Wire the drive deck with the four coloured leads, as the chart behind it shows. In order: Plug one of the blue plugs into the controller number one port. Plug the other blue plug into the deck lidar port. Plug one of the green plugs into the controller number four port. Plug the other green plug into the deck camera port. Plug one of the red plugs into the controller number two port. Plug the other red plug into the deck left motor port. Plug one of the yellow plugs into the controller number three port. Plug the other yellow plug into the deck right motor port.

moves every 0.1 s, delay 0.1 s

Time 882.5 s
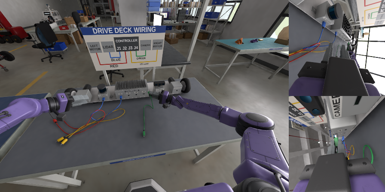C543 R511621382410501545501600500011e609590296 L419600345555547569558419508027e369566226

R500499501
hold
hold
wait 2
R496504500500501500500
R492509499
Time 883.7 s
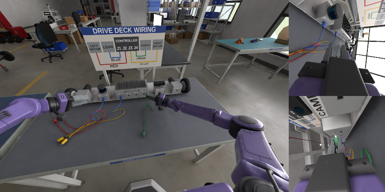C543 R504628382412500547500600500011e604597298 L419600345555547569558419508027e369566226

R492508504
R496503503
hold
hold
hold
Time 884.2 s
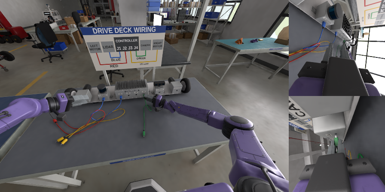C543 R501631384412500547500600500011e601599299 L419600346555547569558419508027e369566226

R500500501
R500500503
R500500504
R500499505
R499499506
R499499507
R499499507
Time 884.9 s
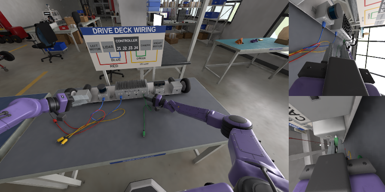C543 R501631385412500547500600500011e600598301 L419600346555547569558419508027e369566226

R499499508
R499499510
R499499511
R499499511
hold
